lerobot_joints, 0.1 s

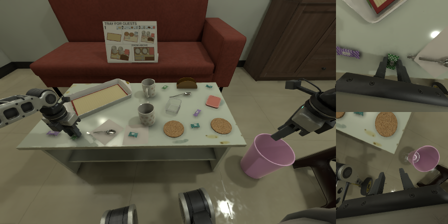R joints 56 110 -68 127 94 -66 -6, 288 -421 158, 16 7 -98, 42 -91 0, 40. L joints 74 42 -93 62 86 -72 2, 539 328 17, 0 -1 -100, -31 -95 1, 26. Torso joints 30. Base. Head -12 45. Camera 120 -16 502, 69 -14 -71, -20 -98 0
{"right_j1.pos": 56.4, "right_j2.pos": 109.8, "right_j3.pos": -67.7, "right_j4.pos": 127.1, "right_j5.pos": 94.0, "right_j6.pos": -65.8, "right_j7.pos": -6.3, "right_grip.pos": 37, "left_j1.pos": 73.7, "left_j2.pos": 42.1, "left_j3.pos": -92.5, "left_j4.pos": 61.7, "left_j5.pos": 85.9, "left_j6.pos": -72.1, "left_j7.pos": 2.1, "left_grip.pos": 23, "t1.pos": 30.2, "forward.pos": 0.0, "left.pos": 0.0, "turn_left.pos": 0.0, "pan.pos": -11.6, "tilt.pos": 45.3}

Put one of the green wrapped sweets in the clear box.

{"right_j1.pos": 56.3, "right_j2.pos": 109.8, "right_j3.pos": -67.8, "right_j4.pos": 127.0, "right_j5.pos": 93.9, "right_j6.pos": -65.6, "right_j7.pos": -6.2, "right_grip.pos": 37, "left_j1.pos": 77.4, "left_j2.pos": 42.6, "left_j3.pos": -92.0, "left_j4.pos": 67.1, "left_j5.pos": 85.8, "left_j6.pos": -76.2, "left_j7.pos": 0.3, "left_grip.pos": 18, "t1.pos": 31.1, "forward.pos": 0.0, "left.pos": 0.0, "turn_left.pos": 0.0, "pan.pos": -11.6, "tilt.pos": 45.3}
